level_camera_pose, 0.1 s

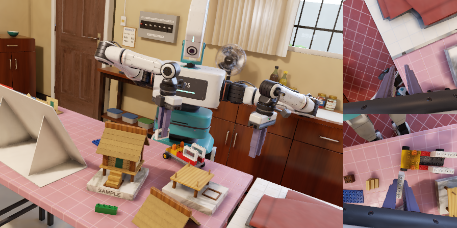R 22 452 1118, -1 100 0, 65 0 -76, 14. L 390 462 1052, 0 100 0, -70 0 -71, 27. Base. Camera 1371, 4 31 95, 99 -13 0
R505613529499600500565500424014 L598616513500600500430500429027 B500500500

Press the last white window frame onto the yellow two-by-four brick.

R519613530500600499570499428000 L597616513500600500430500429027
